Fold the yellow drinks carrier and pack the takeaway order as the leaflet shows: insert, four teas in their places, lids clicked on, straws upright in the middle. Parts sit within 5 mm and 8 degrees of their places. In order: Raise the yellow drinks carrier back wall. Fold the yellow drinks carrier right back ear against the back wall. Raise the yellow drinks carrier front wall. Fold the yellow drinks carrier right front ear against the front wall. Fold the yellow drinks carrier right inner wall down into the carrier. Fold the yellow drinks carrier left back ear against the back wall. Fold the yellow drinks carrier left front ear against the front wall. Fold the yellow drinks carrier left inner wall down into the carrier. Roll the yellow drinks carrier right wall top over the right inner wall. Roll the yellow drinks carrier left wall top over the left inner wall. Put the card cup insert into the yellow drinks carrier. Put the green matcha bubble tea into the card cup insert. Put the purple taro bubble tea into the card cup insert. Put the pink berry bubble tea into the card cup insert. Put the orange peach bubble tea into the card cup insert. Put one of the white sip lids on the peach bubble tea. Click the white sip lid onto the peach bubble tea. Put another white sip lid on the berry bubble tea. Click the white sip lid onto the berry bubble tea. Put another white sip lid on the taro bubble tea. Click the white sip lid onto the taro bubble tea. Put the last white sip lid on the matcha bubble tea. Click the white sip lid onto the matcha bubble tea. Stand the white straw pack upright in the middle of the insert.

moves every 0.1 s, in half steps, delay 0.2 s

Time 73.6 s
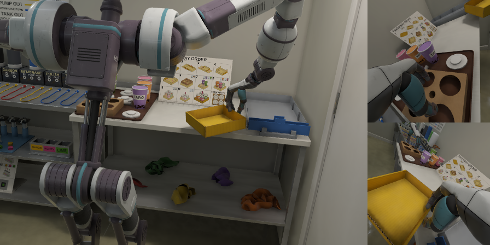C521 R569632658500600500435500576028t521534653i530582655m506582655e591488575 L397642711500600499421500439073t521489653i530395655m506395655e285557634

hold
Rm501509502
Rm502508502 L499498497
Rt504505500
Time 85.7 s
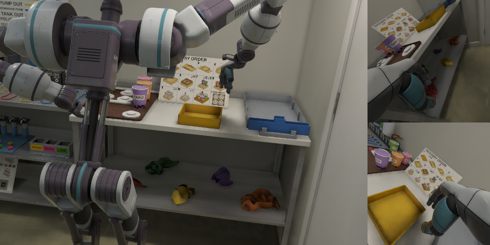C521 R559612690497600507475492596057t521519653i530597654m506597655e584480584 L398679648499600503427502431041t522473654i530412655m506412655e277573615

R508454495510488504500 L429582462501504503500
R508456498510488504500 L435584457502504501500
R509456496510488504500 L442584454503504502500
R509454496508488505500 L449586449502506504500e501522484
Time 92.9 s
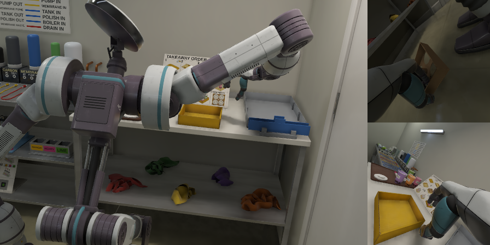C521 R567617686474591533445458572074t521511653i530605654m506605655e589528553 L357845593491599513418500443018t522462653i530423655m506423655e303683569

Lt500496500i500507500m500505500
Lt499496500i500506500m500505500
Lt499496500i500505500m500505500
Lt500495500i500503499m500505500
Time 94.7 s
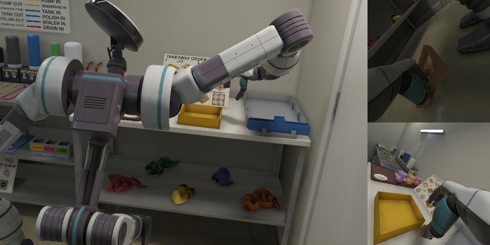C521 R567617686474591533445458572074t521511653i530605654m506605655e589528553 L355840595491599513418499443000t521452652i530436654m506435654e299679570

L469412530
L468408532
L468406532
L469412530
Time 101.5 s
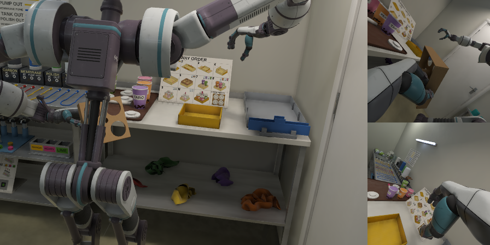C521 R568567686474591534444458571074t521511653i530605654m506605655e591483550 L399647621564512425424508436000t522452652i530436655m510435654e272586585

L592450515485484472500
R471500505497498498500 L590452522487482473500
R431500511492494495500 L591454529487482475500
R402500516488492493500 L589456535487480475500
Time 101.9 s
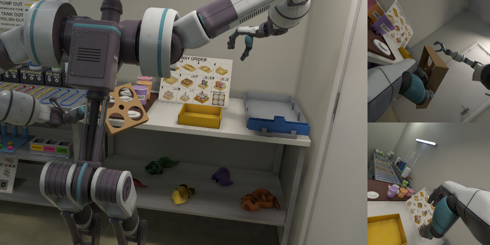C521 R568567686474591534444458571074t521511653i530605654m506605655e591483550 L418636624571490430432516429000t522452652i530436655m510435654e279603582

R395500517486492491500 L585456542486478477500
R395500517488492493500 L584458546486476477500t508460480m497515492
R397498513488492493500 L587460550487474480500e592598471
R400500512488492493500 L589464554487472483500
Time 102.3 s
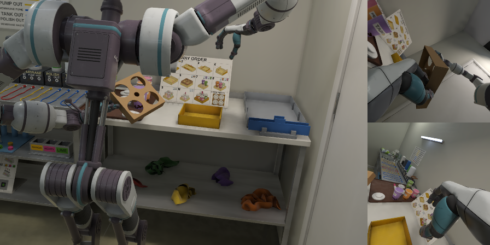C521 R551567688477594525439466572074t521511653i530605654m506605655e584474559 L436626631575471441444519419000t522452652i530436655m510435654e292622580

R399500514488492493500 L589462558487470483500m503511494
R396502515487490494500e461474558 L586462562487470483500t508460479i498530484m504509495
R395502517488490493500e474488552 L585464563486472481500
R399506517490492494500e480496554 L588464563487472483500m501511493
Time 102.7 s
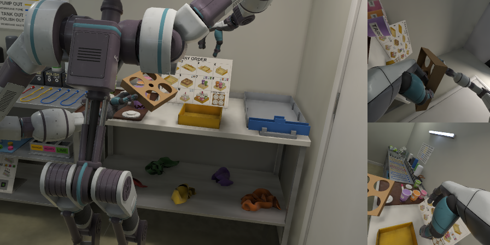C521 R530568691482597516434476571074t521511653i530605654m506605655e573463572 L454617642579456458462519409000t523452652i530436655m504437653e312641575

R402508516490492494500e477496559 L591462562487470483500
R403518515490492494500e477504566 L589462561486470484500
R403526515490492494500e475508569 L589464561485472483500
R430522510492496497500e484508551 L588462563486472481500e686536464
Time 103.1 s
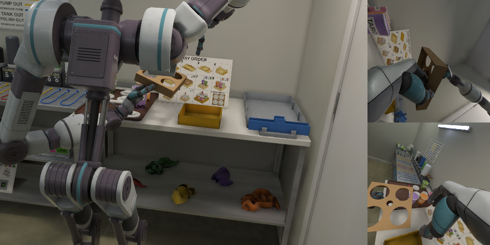C521 R509569694487599506428486568074t521511653i530605654m506605655e567460584 L471608656578442477482514403000t523452652i530435655m507436653e341658570

R468510506e495508523 L588464563487472483500e682520473
Re506506502 L567472544490478489500e631506483
R505498496502498501500 L534488517
Lt506461480m500512493
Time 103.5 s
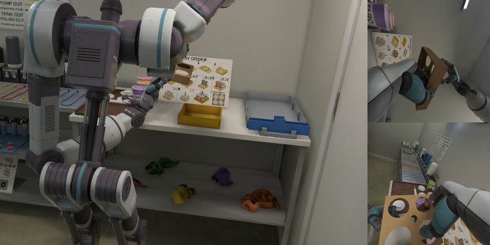C521 R495573696490600500425493566074t521511653i530605654m506605655e562461594 L488600670572431497501506400000t523452652i530435655m507436653e377666564

hold
R496500502
L502500501
L504500500
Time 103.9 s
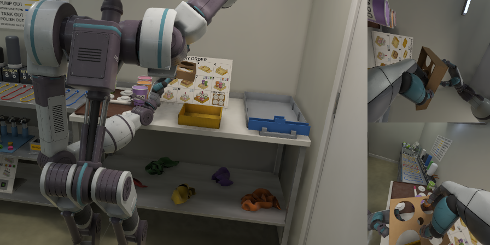C521 R495573695490599500425492565074t521511653i530605654m506605655e563461594 L493598672571429502506503400000t523452652i530436655m506436653e385666563

R504500500 L504500500
R503500502
hold
hold
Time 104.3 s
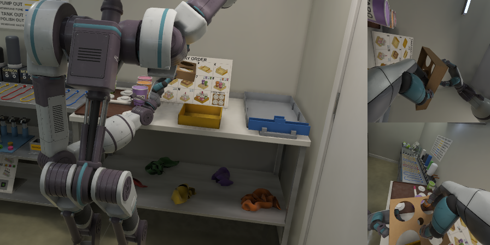C521 R495573695490599500425492565074t521511653i530605654m506605655e563461594 L493598672571430502506503400000t523452652i530436655m506436653e385666563

hold
R504528490505510503500t500499500i500501500m500501500e530524490
R503556483509520508500e550542489
R502570485509518508500t500496500i500504500m500504500e547548501
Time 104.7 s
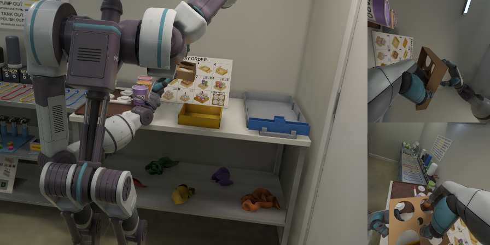C521 R496573696490599500425492565074t521511653i530605654m506605655e563461594 L493598672571429502506503400000t523452652i530436655m506436653e385666563

R499562494t500496500i500505500m500504500
R494556501502502501500t500496500m500504500 Lt506461480m501511494
R491546504
R494528501 L499500502
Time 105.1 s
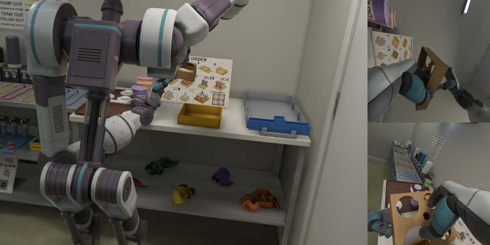C521 R496585693486599506432486572080t521508653i530608654m506608655e571470595 L493598672571430502506503400000t523452652i530436655m506436653e385666563

hold
hold
Rt500502500i500497500m500498500
Rt500506500i500494500m500495500
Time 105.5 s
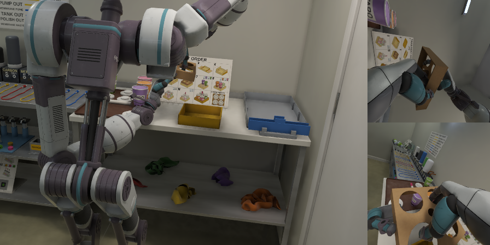C521 R495591694486599506432486572084t521506653i530610654m506610655e572473599 L493598673571430502506503400000t523452652i530436655m507436653e385666563

Rt500509500i500491500m500492500
Rt500511500i500489500m500490500
Rt500511500i500489500m500489500
Rt500510500i500489500m500489500
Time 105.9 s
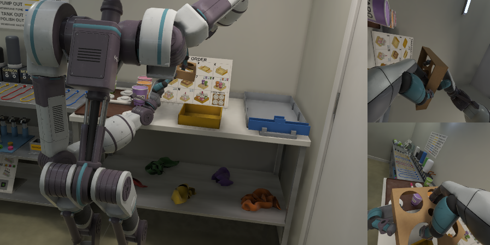C521 R495591694486599506432486572074t521511653i530604654m506606655e572473599 L493598672571430502506503400000t523452652i530436655m507436653e385666563

Rt500509500i500501500m500489500
Rt500509500m500489500
Rt500509500m500494500
Rt500503500m500494500
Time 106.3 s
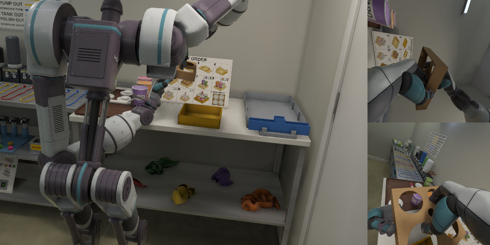C521 R495591694486599506432486572050t522523653i529595654m506592655e572473599 L493598672571430502506503400000t523452652i530436655m507436653e385666563

Rt500499499i500499500m500499499
Rt501502499i500496500m500497499 Lt505461480i498531484
Rt501506499i500494500
Rt501508499i500494500
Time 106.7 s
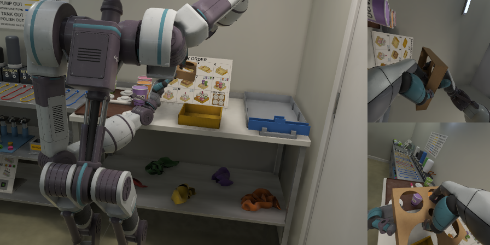C521 R495591694486599506432486572044t521528653i530599654m506586655e572473599 L493598672571430502506503400000t523452652i530436655m507436653e385666563

Rt501508499i500495500m500497500
Rt501508499m500496499
Ri500495500m500495499
R500500500500502500500i500495499
Rt502507499
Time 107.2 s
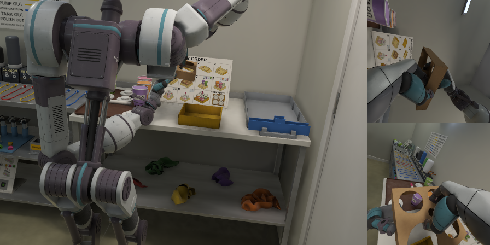C521 R495591694486599507432485572038t521531653i529594655m506584654e572473599 L493598672571429502506503400000t522452652i530436655m507436653e385666563

hold
Lt503470487i499524489m500508496
Lt501489497i500508497m500503499
Lt500501500i501500500m500499500
Rt503508499 Li500499500
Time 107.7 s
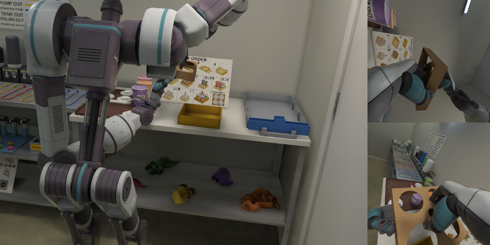C521 R495591694486599507433485572036t520531653i529592654m506583654e572473599 L493598672571429502506503400000t522452652i530436655m507436653e385666563

Lt500500499
Lt500500499i499499499m500499499
Lt500502500i500497500m500497500
Lt500506500i500490499m500492500
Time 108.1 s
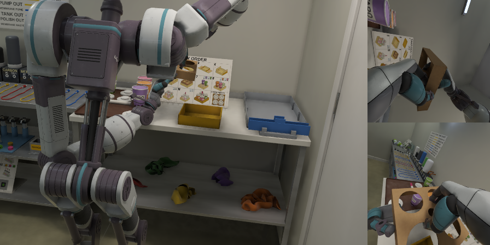C521 R495591694486599507433485572034t520533653i529592654m506582654e572473599 L493598672571429502506503400001t522455653i530434655m507434654e385666563

Rt503507499i500496500m500497500 Lt499509500i500488499m500490501
Rt502504499i501497500m500498500 Lt499507500i500492500
Rt501504499 Lt499502501m499496501
Rt500504499 Lt500498501
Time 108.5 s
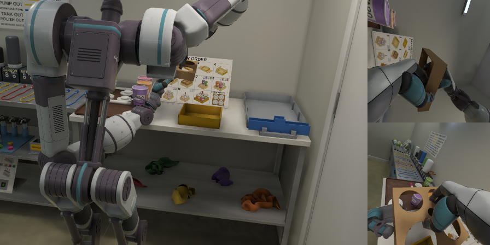C521 R495591694486599507433486573034t522533653i529592654m506581654e572473599 L493598672571430502506503400013t522460653i529426654m507427653e385666563

Ri500497500 L496504500t500500501i500497500m499496500
L479522499t500505500i500494500m500493500
L459542498t500507500i500493500m500492500
L446552499
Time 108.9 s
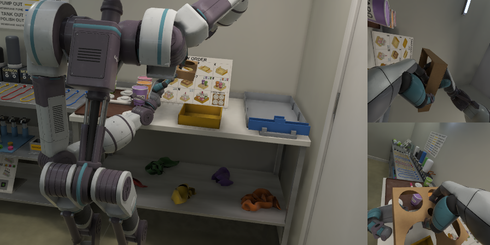C521 R495591694486599507433486573034t523532653i530592654m506581654e572473599 L493599672571430502506503400019t521463654i529422655m506423654e385666563

L445550501499500502500t500499500i501500500m500500501
L448536507499498509500t500501500i500498500m500498500
R507500500 L449518517501498517500i500499500m500499500
R538502500498502499500 L450498527500496526500t500504500i500496500m500496500
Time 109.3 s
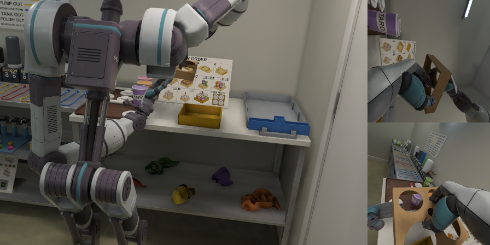C521 R495591694486599507433485573034t523532653i529593654m506581654e572473598 L483608672571430502506503400032t521469654i530416655m506415654e375665561

R573504501498504496500t499504499 L450486535499494535500t500501500i500499500m501500500
R593508502498504496500 L453480537499492539500t500503500i500497500m500497500
R596514501498506496500 L452478538499492539500t500501500i500499500m500499500
R590528500498506496500 L454480539499492539500t500504500i500496500m500496500
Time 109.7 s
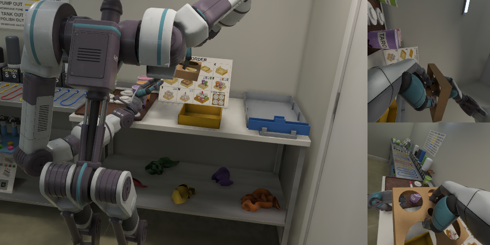C521 R502592694487599506434487574034t523532653i529593654m506581654e574474595 L474610677582443505508504400036t521470654i530413655m506413655e360664565

R583538500496506495500t500506499 L454478539500494538500t500501500i500500499m500499500
R577556499496504495500t500505500 L452478538500494538500t500504500i500497500m500497500
R571568500496504495500 L452478538499494539500t500501500i500499500m500499500
R569580496498504496500t500505499e533554507 L456480541500494540500t500504500i500496501m500496500e398434582
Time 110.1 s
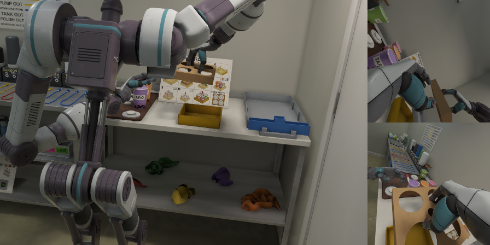C521 R521596694489599505436489576034t522532653i529592654m506581654e580478590 L465607685594468509511506401041t521473654i530411655m506411655e342658576

R568582498499506494500e535556505 L456480543502494539500t500501500i500499500m500499500e400422591
R566586497499506494500e532558506 L457482546502496539500t500504500i500496500m500497500e401410593
R566586497498506496500e528558508 L457486546502498539500t500501500i500500499m500500499e404400596
R566584497498504496500t500506499i501496500 L454486551502500539500t500504500i500497500m500497500
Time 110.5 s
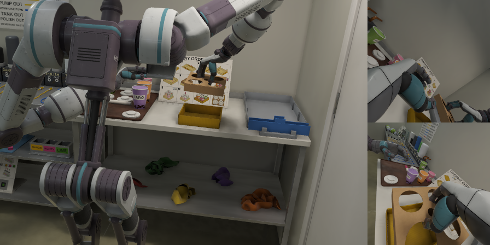C521 R535611694492600503438492578034t522532653i529592654m506581654e587488591 L455604694599495513513510401047t521475653i530408655m506408655e321645592

R560580495498504496500 L454490554502500539500t500501500i500499500m500499500
R539550498t501507498i501495499 L454490558502502539500t501504499i500496500m500496500
R515518498 L455494559502504539500t501501500i500499500m500499500
Ri500496499 L453494563503506540500t500504500i500496500m500496500e453382567
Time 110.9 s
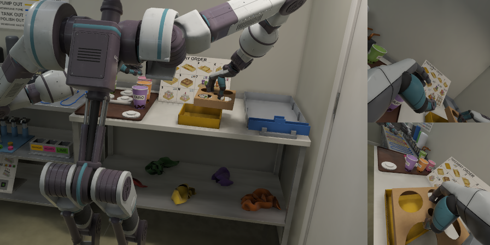C521 R548629693494600502441495580034t521533653i530592655m506581654e592501593 L446602704597521514511514402052t521478653i530406655m506406654e303624611

Rt501507499m499498500 L452498564503506540500t500501500i500499500m500499500e469398556
L453500570502508539500t500504500i500495500m500495500e482416550
L456502574502510539500t500501500i500499500m500499500e490422550
R502502501 L457504575502512539500t500504500i500496500m500496500
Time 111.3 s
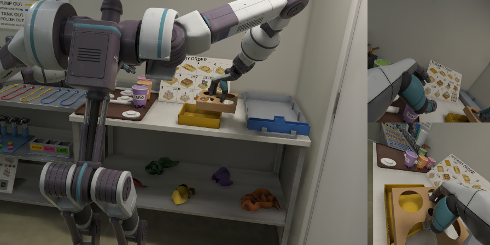C521 R550631693495600502441495581033t522533652i530591654m506581654e593502593 L438602715590543512504517402057t521481653i530403655m506403654e293601624

L456504577503512540500t500501500i500499500m500499500
L455504578504512538500t500505500i500496500m500496500
L456506577503512537500t500501500i500499500m500499500
L456506577503514537500t500504500i500496500m500496500
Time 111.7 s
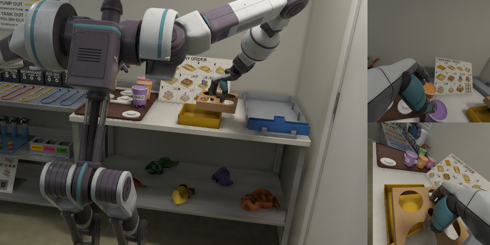C521 R550631693495600502441496581033t522533653i530591654m506581655e593502593 L428604731573568506491518402064t521484653i530400655m506399654e292586634

L459506576503514540500t500501500i500499500m500499500
L459506576503512540500t500505500i500496500m500496500
L459506576504512538500t500501500i500499500m500499500
L459508576504512538500t500504500i500496500m500496500e540470549
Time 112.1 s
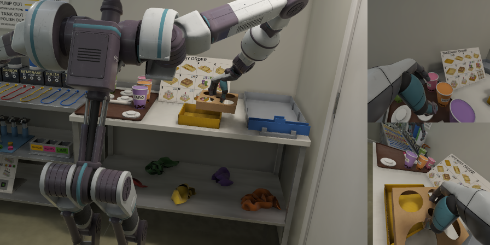C521 R550631693495600502441496581033t522533653i530591654m506581655e593502593 L419606745557582501478517404069t521487653i530397655m506397654e297577644

L459510576504512538500t500501500i500499500m500499500e543468551
L459508576504512538500t500505500i500496500m500496500
L459512576502512539500t500502500i500499500m500499500
L461508577503512540500t500504500i500496500m500496500
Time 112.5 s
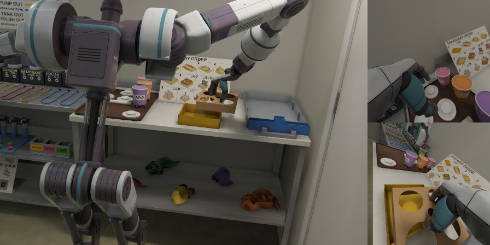C521 R550631693495600502441496581033t522533653i530591654m506581655e593502593 L409608762530595499464511407076t521490653i530394655m506393654e305571654

L464508572504512535500t500506500i500493500m500493500
L477506544504506524500t500510500i500490500m500490500
L489502517t500509500i500492500m500491500
Lm500495500
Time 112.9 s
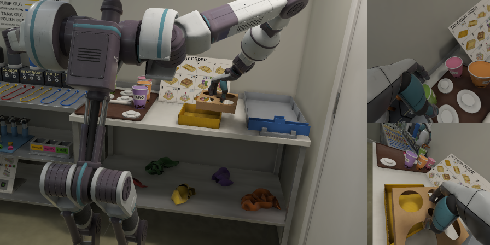C521 R550631693495600502441496581033t522533653i530591654m506581655e593502593 L400611777505600499454501411084t521494653i530389655m506389654e316567664

Rt500507499m500497499 L499500497502500501500
L500500500
hold
hold
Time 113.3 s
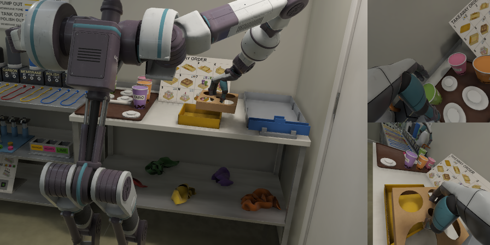C521 R550631693495600502441495581033t522533653i530591654m506581655e593502593 L398611780500600500453500412102t521503653i530381655m506381654e317566665

hold
R498498499
R497498498 L498500499
hold
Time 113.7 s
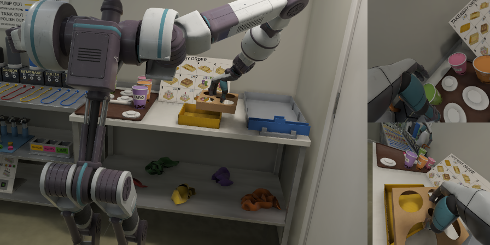C521 R550631693495600502441495581033t521533653i530591654m506581655e593502593 L398611780500600500453500412102t521504653i530381655m506381654e318566665

hold
hold
R464504508503498502500
R428506513506494506500
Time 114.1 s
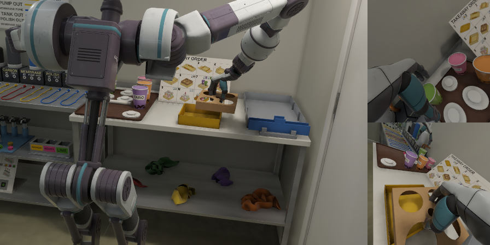C521 R550631693495600502441495581033t521533653i530591654m506581655e593502593 L398611780500600500453500412102t521504653i530381655m506381654e317566665

R407510517507492507500
R414512517506492509500
R440526512
R472540506502498504500 L500500500
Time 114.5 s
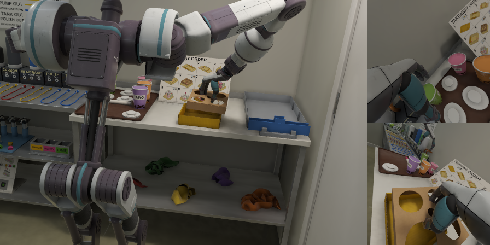C521 R536632696491599505438491578033t521533653i530591654m506581655e592505597 L398611780500600500453500412102t521504653i530381655m506381654e317566665

R495540497
R506530490
R509518486
R507516488498500499500
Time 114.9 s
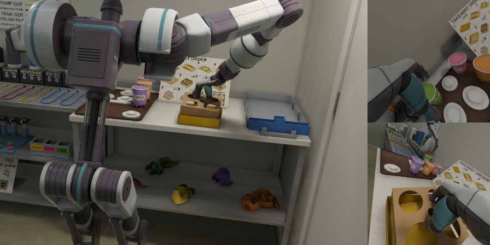C521 R530639697489599506437489577033t521533653i530591654m506581655e593512601 L398611780500600500453500412102t521504653i530381655m506381654e317566665

R503520495496500495500
R499526502494500494500
R497528505492500495500
R498528503492500495500
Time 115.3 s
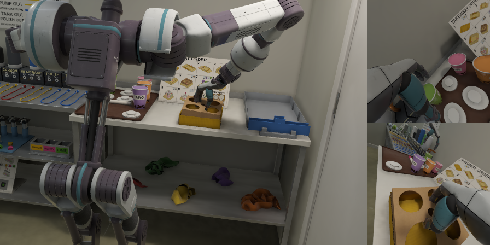C521 R531643695491599504437491577033t521533653i530591654m506581655e594514601 L398611780500600500453500412102t521504653i530381655m506381654e317566665

R497528505494500494500
R496532502496500495500
R497532505495500497500
R498532503495500497500t500505499i500497500m500498499
